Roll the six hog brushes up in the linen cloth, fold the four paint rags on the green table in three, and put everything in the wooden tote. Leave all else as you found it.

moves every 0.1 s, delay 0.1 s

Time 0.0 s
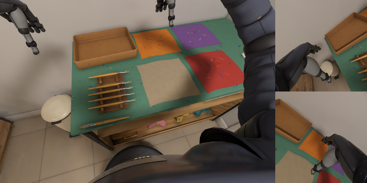C557 R524557371500600500470500595096t515488623i521606624m504606625r487607622l472604602e592557325 L420557335500600500530500405096t515512623i521394624m504394625r487393622l472396602e372540260 E483558

hold
E490496
E464486
E431474
E405464
E396461
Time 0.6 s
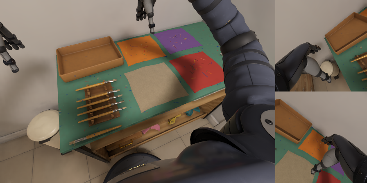C553 R498559372500600500454500589096t515488623i521606624m504606625r487607622l472604602e574558339 L403559318500600500546500411096t515512623i521394624m504394625r487393622l472396602e369542236 E473554

E408465
E438476
hold
hold
hold
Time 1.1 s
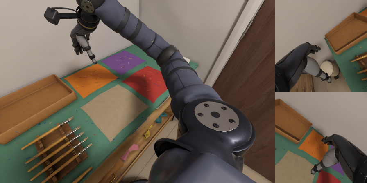C545 R445562360500600500424500565096t515488623i521606624m504606625r487607622l472604602e528561358 L377562274500600500576500435096t515512623i521394624m504394625r487393622l472396602e376545186 E450545

hold
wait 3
E508499
E525497
E549493
E574489
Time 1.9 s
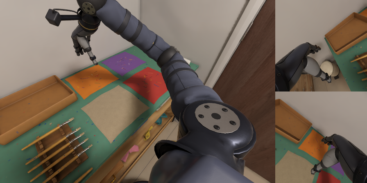C544 R447562361500600500425500566096t515488623i521606624m504606625r487607622l472604602e529561357 L378562275500600500575500434096t515512623i521394624m504394625r487393622l472396602e376545187 E451545

E599485
E622482
E641479
E656477
E667475
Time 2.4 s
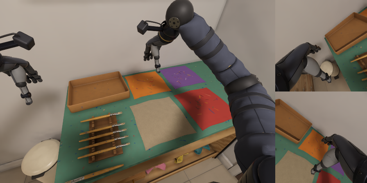C540 R526564367500600500472500596096t515488623i521606624m504606625r487607622l472604602e593563320 L421563332500600500528500404096t515512623i521394624m504394625r487393622l472396602e372547259 E484540

E673475
E675474
E671475
E663476
E650478
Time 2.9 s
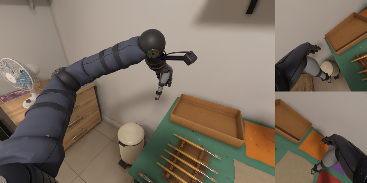C532 R621566299500600500553500585096t515488623i521606624m504606625r487607622l472604602e630566217 L525566354500600500447500415096t515512623i521394624m504394625r487393622l472396602e438549342 E532533

E632480
E611483
E587487
E561491
hold
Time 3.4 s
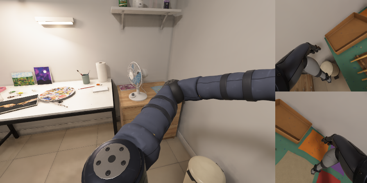C526 R636569194500600500597500524096t515488623i521606624m504606625r487607622l472604602e586568129 L605569300500600500403500476096t515512623i521394624m504394625r487393622l472396602e534552352 E576526

hold
hold
hold
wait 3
R500499500 L500499500
R500496500e500496500 L500496500e500496500
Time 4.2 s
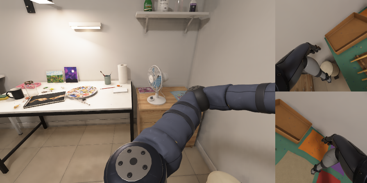C525 R629569172500600500600500508096t515488623i521606624m504606625r487607622l472604602e569569116 L615569282500600500400500492096t515512623i521394624m504394625r487393622l472396602e553552345 E585525

R500490500e500490500 L500490500e500490500
R499484500e500484500 L499484500e500484500
R499478500e500480500 L499478500e500480500
R500474500e502477501 L500474500e501477499
R500476500e501478501 L500476500e501478499
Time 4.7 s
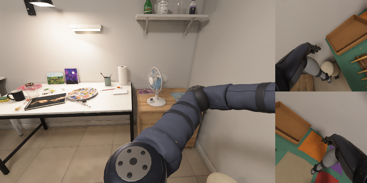C525 R629569172500600500600500508096t515488623i521606624m504606625r487607622l472604602e569568116 L615569282500600500400500492096t515512623i521394624m504394625r487393622l472396602e553552344 E585525

R500478500e500479501 L500478500e500479500
R500479500e500479500 L500479500e500479500
R500480500e500480500 L500480500e500480500
R500480500e500480500 L500480500e500480500
R500480500e500480500 L500480500e500480500
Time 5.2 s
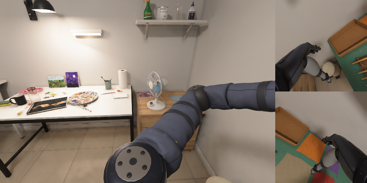C525 R629568172500600500600500508096t515488623i521606624m504606625r487607622l472604602e570568116 L615568282500600500400500492096t515512623i521394624m504394625r487393622l472396602e554552344 E585525

R500481500e500480499 L500481500e500480500
R499482500e500482500 L500482500e500482500
R499482500e500483500 L500482500e500482500
R500482500e500482500 L499482500e500482500
R500482500e500481500 L499481500e500482500
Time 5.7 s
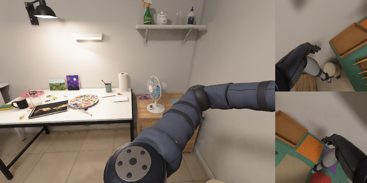C525 R629567172500600500600500508096t515488623i521606624m504606625r487607622l472604602e570568116 L616567282500600500400500492096t515512623i521394624m504394625r487393622l472396602e554551344 E585525

R500483500e499482499 L500483500e500482500
R500487500e498484498 L500488500e499484501
L500495500e499490501
Le500497500
hold
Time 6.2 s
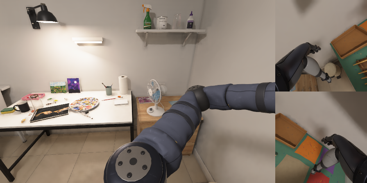C525 R629569172500600500600500508096t515488623i521606624m504606625r487607622l472604602e569568116 L615569282500600500400500492096t515512623i521394624m504394625r487393622l472396602e553552345 E585525

hold
hold
hold
B500500503
B500500510
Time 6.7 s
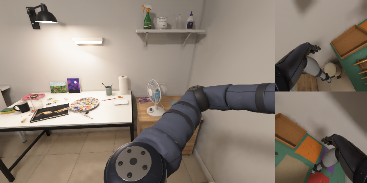C525 R629570172500600500600500508096t515488623i521606624m504606625r487607622l472604602e569569116 L615570282500600500400500492096t515512623i521394624m504394625r487393622l472396602e553552345 E585525

B500500519
B500500527
R500499502 L499500502 B500500535
B500500542
B500500549
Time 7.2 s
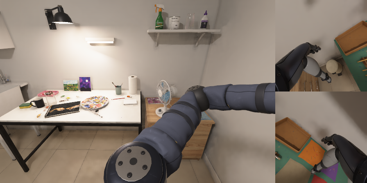C525 R629570173500600500600500508096t515488623i521606624m504606625r487607622l472604602e569569116 L615570282500600500400500492096t515512623i521394624m504394625r487393622l472396602e553552345 E585525

R500500501 L499499501 B500500556
B500500562
B500500566
R499499501 L500500501 B500500570
R499499501 B500500575
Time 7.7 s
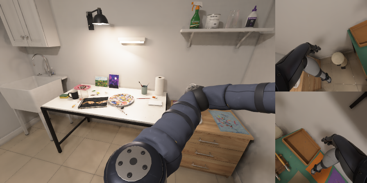C525 R629570173500600500600500508096t515488623i521606624m504606625r487607622l472604602e566569114 L615569282500600500400500492096t515512623i521394624m504394625r487393622l472396602e556552343 E585525

B500500578
L499500501 B500500580
B500500581
B500500581
B500500581
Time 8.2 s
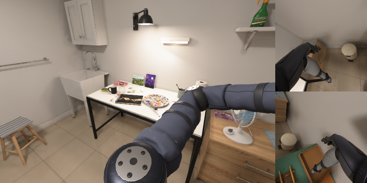C525 R629570173500600500600500508096t515488623i521606624m504606625r487607622l472604602e569568116 L615570282500600500400500492096t515512623i521394624m504394625r487393622l472396602e553552345 E585525

B500500580
B500500577
B500500574
B500500570
B500500566
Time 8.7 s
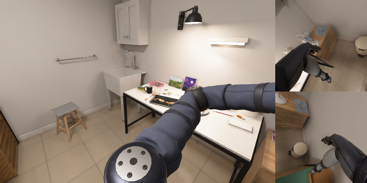C525 R629569173500600500600500508096t515488623i521606624m504606625r487607622l472604602e566568114 L615570282500600500400500492096t515512623i521394624m504394625r487393622l472396602e556552343 E585525

B500500560
L500499499 B500500554
B500500548
B500500541
R500500498 L500500499 B500500533
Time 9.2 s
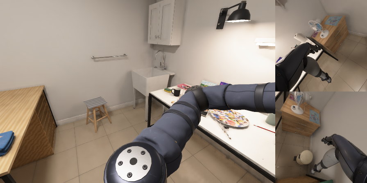C525 R629569173500600500600500508096t515488623i521606624m504606625r487607622l472604602e569568116 L615569282500600500400500492096t515512623i521394624m504394625r487393622l472396602e553552345 E585525

B500500525
B500500518
R499500498 L500500498 B500500509
B497500502
B489500500
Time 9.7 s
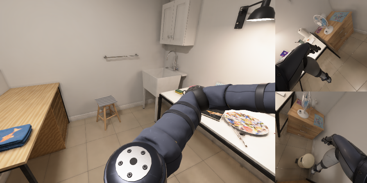C525 R629569172500600500600500508096t515488623i521606624m504606625r487607622l472604602e569568116 L615569282500600500400500492096t515512623i521394624m504394625r487393622l472396602e553552344 E585525

B478500500
B467500500
B458500500
B449500500
B443500501
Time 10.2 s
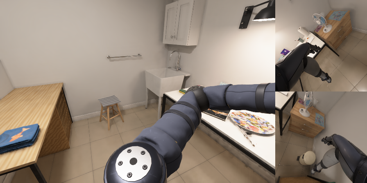C525 R629570172500600500600500508096t515488623i521606624m504606625r487607622l472604602e568568116 L615570282500600500400500492096t515512623i521394624m504394625r487393622l472396602e553552344 E585525

B438500501
B436500501
B436500501
B438500501
B442500501
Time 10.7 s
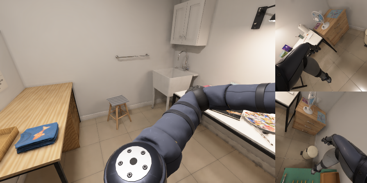C525 R629569172500600500600500508096t515488623i521606624m504606625r487607622l472604602e569569116 L615569282500600500400500492096t515512623i521394624m504394625r487393622l472396602e554552345 E585525

B449500501
B457500501
B466500500
B477500500
B489500500
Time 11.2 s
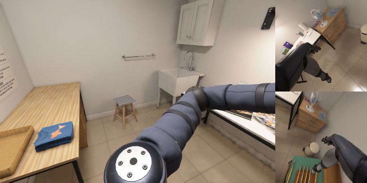C525 R629569172500600500600500508096t515488623i521606624m504606625r487607622l472604602e571569116 L616569282500600500400500492096t515512623i521394624m504394625r487393622l472396602e556552345 E585525

B497500498
B500500492
B501500483
B501500474
R498499498 L498498497 B500500467
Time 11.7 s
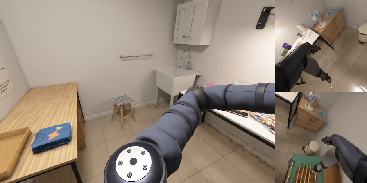C525 R629570172500600500600500508096t515488623i521606624m504606625r487607622l472604602e568568115 L615570282500600500400500492096t515512623i521394624m504394625r487393622l472396602e553552344 E585525

L500499498 B500500460
R500500499 L501500499 B500500453
R500500499 B500500446
B500500441
B500500436
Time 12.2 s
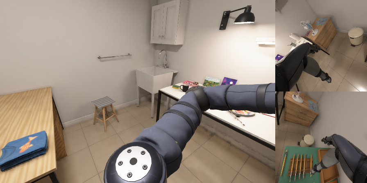C525 R629569172500600500600500508096t515488623i521606624m504606625r487607622l472604602e571568117 L616569281500600500400500492096t515512623i521394624m504394625r487393622l472396602e551552346 E585525

B500500431
B500500426
L500500499 B500500423
R499500499 B500500421
R499500499 B500500420
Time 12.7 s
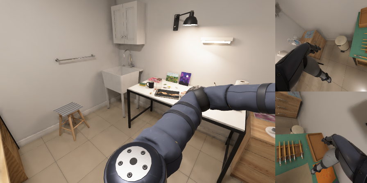C525 R629569172500600500600500508096t515488623i521606624m504606625r487607622l472604602e572569118 L616570281500600500400500492096t515512623i521394624m504394625r487393622l472396602e550552346 E585525

B500500419
B500500419
B500500419
B500500421
B500500424
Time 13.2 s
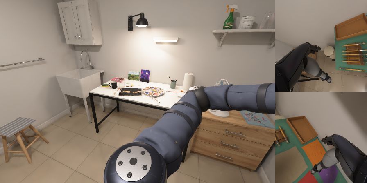C525 R628570172500600500600500508096t515488623i521606624m504606625r487607622l472604602e572569118 L616570281500600500400500492096t515512623i521394624m504394625r487393622l472396602e550552346 E585525

B500500427
B500500431
B500500436
B500500442
B500500448
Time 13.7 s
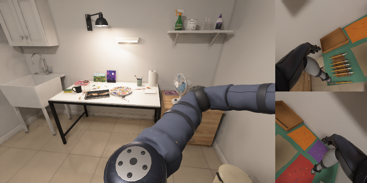C525 R628570172500600500600500508096t515488623i521606624m504606625r487607622l472604602e571569117 L616569281500600500400500492096t515512623i521394624m504394625r487393622l472396602e551552346 E585525

R500499501 L499500501 B500500455
B500500461
R500500502 B500500469
L500500502 B500500477
B500500485
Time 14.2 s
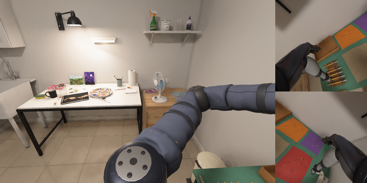C525 R629570172500600500600500508096t515488623i521606624m504606625r487607622l472604602e569569116 L615569281500600500400500492096t515512623i521394624m504394625r487393622l472396602e553552345 E585525

R500499502 L499500502 B500500492
hold
hold
R500500500
hold
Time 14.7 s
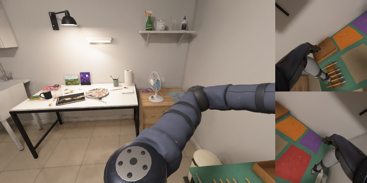C525 R629569173500600500600500508096t515488623i521606624m504606625r487607622l472604602e569569116 L615569282500600500400500492096t515512623i521394624m504394625r487393622l472396602e553552345 E585525

hold
E498501
E483507
E457517
E425529
E395541
E371550
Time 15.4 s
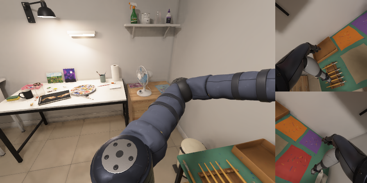C528 R636568193500600500597500524096t515488623i521606624m504606625r487607622l472604602e585567128 L606568299500600500403500476096t515512623i521394624m504394625r487393622l472396602e535551352 E576528

E354557
E345560
E345560
E355556
E373549
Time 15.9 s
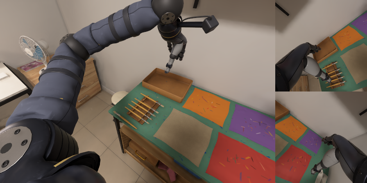C545 R619561303500600500552500585096t515488623i521606624m504606625r487607622l472604602e630561221 L523561356500600500448500415096t515512623i521394624m504394625r487393622l472396602e436544343 E531546

E398540
E430528
hold
hold
hold
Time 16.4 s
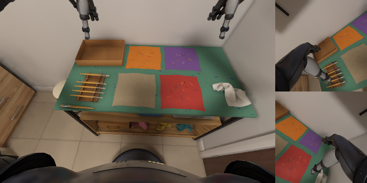C557 R566557357500600500502500600096t515488623i521606624m504606625r487607622l472604602e616557291 L456557354500600500498500400096t515512623i521394624m504394625r487393622l472396602e387540298 E501558

hold
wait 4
Li501500500r500505501
Lm501500500r500528499l501515506
Li502500500m502500500r501560478l505546502
Lr502560452l507564478
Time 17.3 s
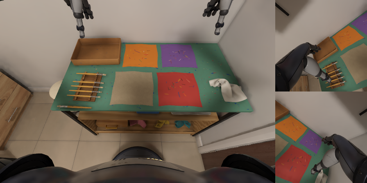C558 R563557358500600500500500600096t515488623i521606624m504606625r487607622l472604602e615556294 L453557353500600500500500400096t515512623i521394624m504394625r488396622l472396602e386540297 E500558

Lr504536447l506549454
Ll503521458
Li501500500l500500478
Ll500499493
L497503499t500494501i500510501m500507500r500500499l501499496
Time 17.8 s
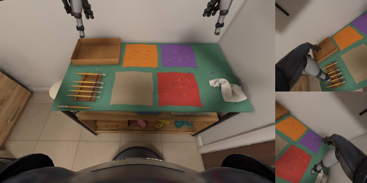C558 R563557358500600500500500600096t515488623i521606624m504606625r487607622l472604602e615556294 L453557353500600500500500400096t515512623i523394624m506394625r490460567l478462563e386540297 E500558

L491510495t500488501i500515501m500512500
L483517492500501500500t500488501i500514501m500512500
L477524489500502500500t500487500i500511500m500512500
L474529488500502500500t500488500i500511500m500512500
L474531488500502500500t500487500i500511500m500512500
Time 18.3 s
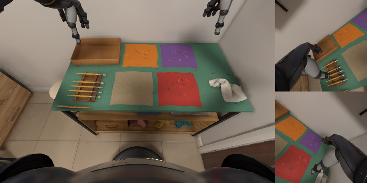C558 R563557358500600500500500600096t515488623i521606624m504606625r487607622l472604602e615556293 L448563351500600500499500400078t515500624i524409626m506406625r490460566l479461559e379545290 E500558

L476533488t500487500i500511500m500512500
L477535488500501500500t500489500i500512500m500512500
L478536489500502500500t500490500i500512500m500512500
L479536490t500491500i500506500m500512500
L481537490t500491500i500506500m500505500
